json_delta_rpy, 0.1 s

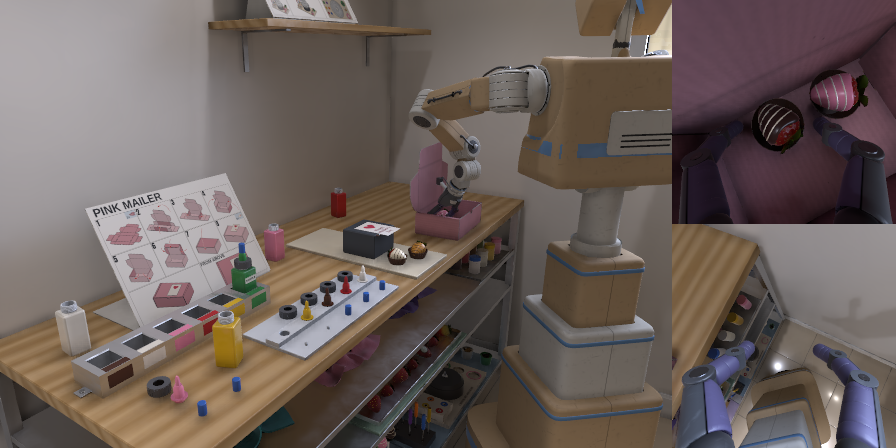R 411 -176 155, 50 -3 -87, -30 -94 -14, 67, tips 0 -42 146, 0 41 147. L 436 301 23, 47 21 -86, 42 -91 1, 80, tips 0 42 146, 0 -55 146. Base. Camera -1223 875 578, 94 -12 -31, -14 -99 -1

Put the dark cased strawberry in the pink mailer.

{"left": {"position": {"x": -2.5, "y": -0.9, "z": 14.9}, "grip": 0.60, "index": {"index_x": 0.0, "index_y": 7.2, "index_z": 1.0}}}
